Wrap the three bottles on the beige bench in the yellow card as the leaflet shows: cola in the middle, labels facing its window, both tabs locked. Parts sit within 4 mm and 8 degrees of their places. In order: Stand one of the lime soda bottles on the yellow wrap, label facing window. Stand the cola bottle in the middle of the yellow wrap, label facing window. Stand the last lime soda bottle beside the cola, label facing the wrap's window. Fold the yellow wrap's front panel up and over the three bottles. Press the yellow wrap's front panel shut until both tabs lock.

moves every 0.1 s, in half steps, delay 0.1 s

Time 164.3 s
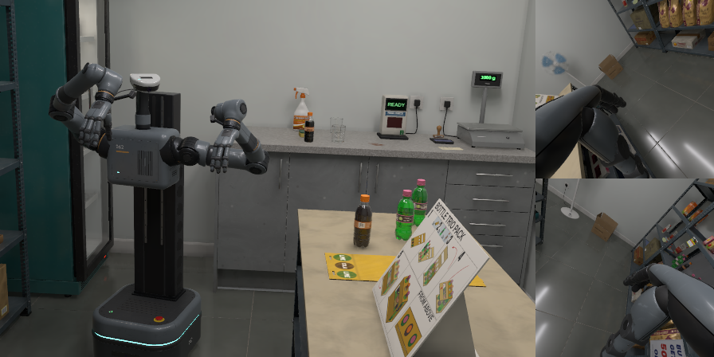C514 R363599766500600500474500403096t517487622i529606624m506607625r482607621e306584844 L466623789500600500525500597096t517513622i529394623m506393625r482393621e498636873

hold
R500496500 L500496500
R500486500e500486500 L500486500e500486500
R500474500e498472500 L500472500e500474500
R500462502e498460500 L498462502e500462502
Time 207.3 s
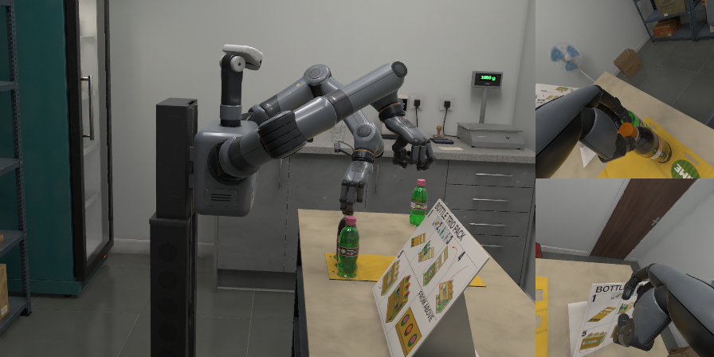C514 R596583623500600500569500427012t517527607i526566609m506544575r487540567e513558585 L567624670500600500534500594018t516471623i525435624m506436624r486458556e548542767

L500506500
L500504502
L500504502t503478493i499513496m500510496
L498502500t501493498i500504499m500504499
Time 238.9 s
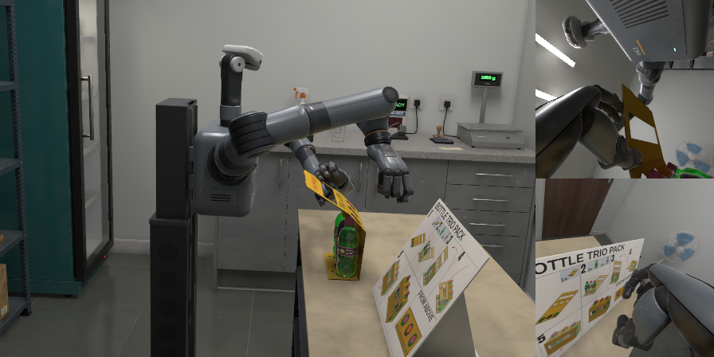C514 R581598601500600501531501405015t517525608i526568609m506544575r487540567e497558580 L554615693508512401564575515058t517491624i527417625m506417625r487460566e529595816

L474530502500500462500
L478532502500500460500t497497499i500503499
L484532502500500460500
L488534501500502460500i500502499
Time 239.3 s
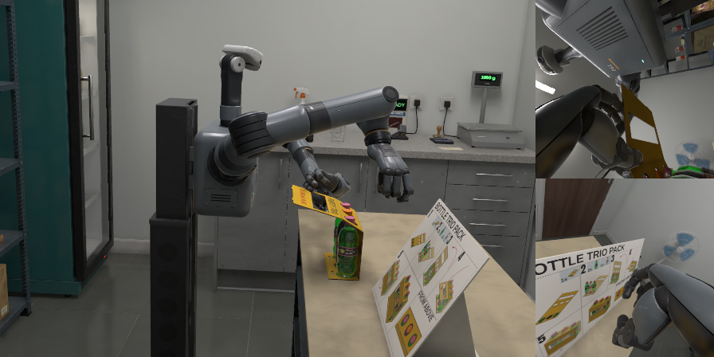C514 R581598601500600501531501405015t517525608i526568609m506544575r487540567e497558580 L548621694511509401583554514058t517492624i527418625m506417625r487460566e527597817

L492532501500502460500t497497500i500502500
L496532504500500460500
L498530502500500460500t497497500
L500528502502500458500e500496500
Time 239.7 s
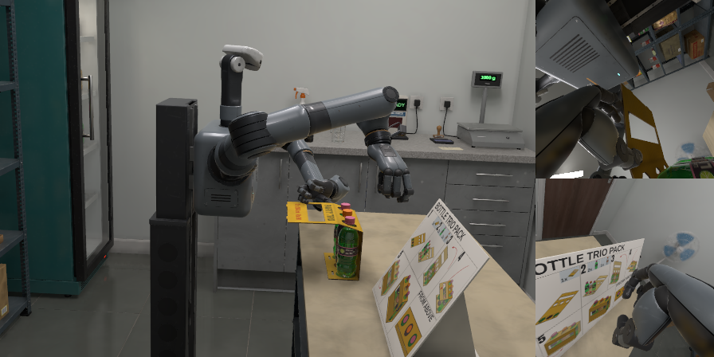C514 R581598601500600501531501405015t517525608i526568609m506544575r487540567e497558580 L546628694513504401595528513057t517491623i527417624m506417625r487460566e527598817

L502524502502500458500t496497500e500494500
L504522500500500460500e502492500
L506520501500500460500e500498500
L508518501500500458500t496497500e498498502
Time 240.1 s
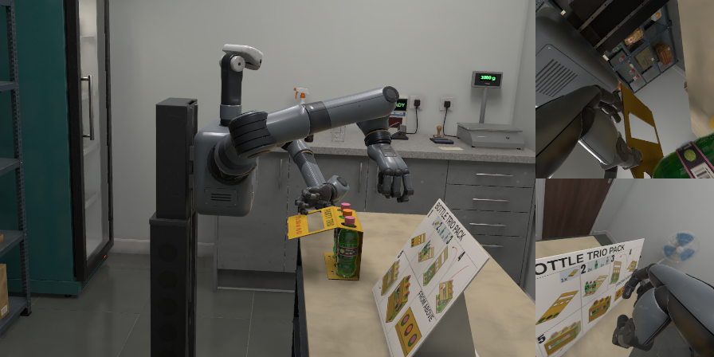C514 R581598601500600501531501405015t517525608i526568609m506544575r487540567e497558580 L546634694513500401599499513057t517490624i527416624m506417625r487460566e527598817

L508518501500500460500e500496500
L510516501500500460500
L510514501500500460500t496497499
L512514501500500458500
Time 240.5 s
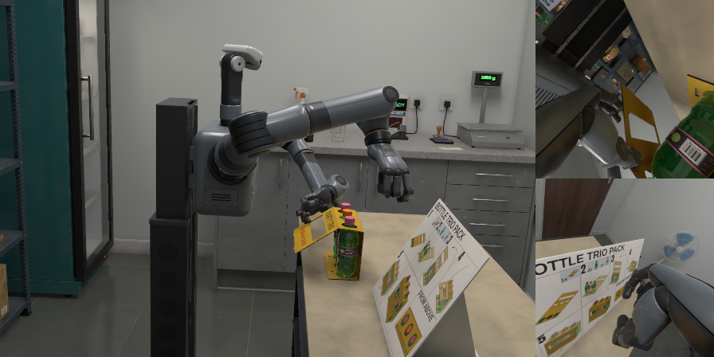C514 R581598601500600501531501405015t517525608i526568609m506544575r487540567e497558580 L548637694512494401595471514057t517490624i527416624m506417625r487460566e527598817

L512512501500500458500
L512512501500498460500i500503501
L514510501500498460500
L514508499500500460500
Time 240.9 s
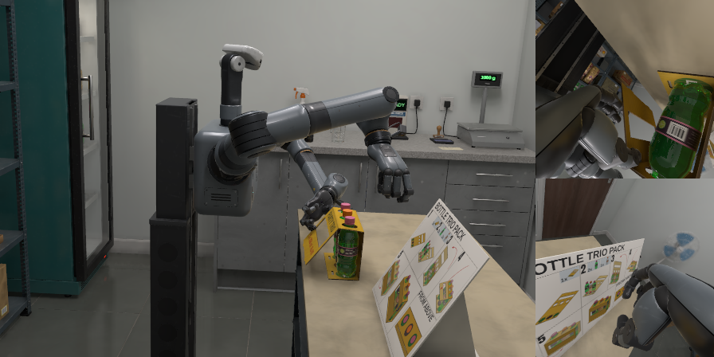C514 R581598601500600501531501405015t517525608i526568609m506544575r487540567e497558580 L550640694510490401582445514056t516490623i527416625m506417625r487460566e526598817

L514508499500500460500t498498500
L514508499500498460500
L516506499500498462500i500503499
L514504501499500466500
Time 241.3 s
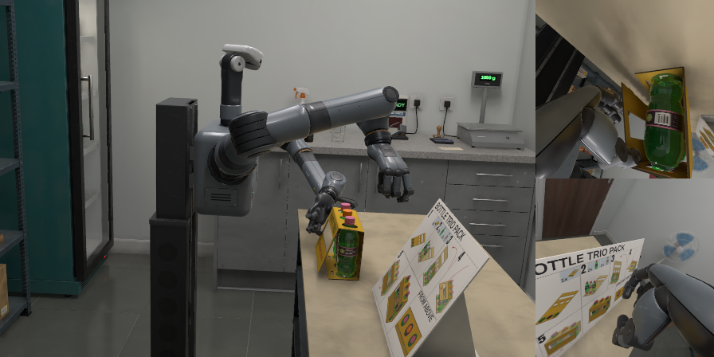C514 R581598601500600501531501405015t517525608i526568609m506544575r487540567e497558580 L554642693507487401562423515056t516489623i527417625m506417625r487460566e525598818

L512504501499500470500t499498500
L510502501500500476500
L508502501499498484500t499499500
L506500501499498490500
